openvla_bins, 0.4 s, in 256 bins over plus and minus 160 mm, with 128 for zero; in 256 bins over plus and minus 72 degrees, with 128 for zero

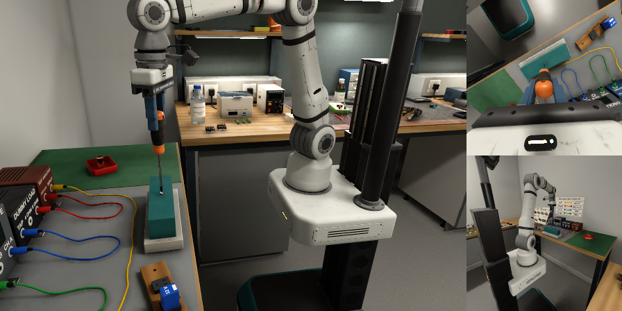R -171 -74 705, -2 92 39, -19 38 -90, 31. Base. Camera 481, 2 -92 -39

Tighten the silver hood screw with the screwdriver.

128 134 131 129 108 119 49 128 128 128
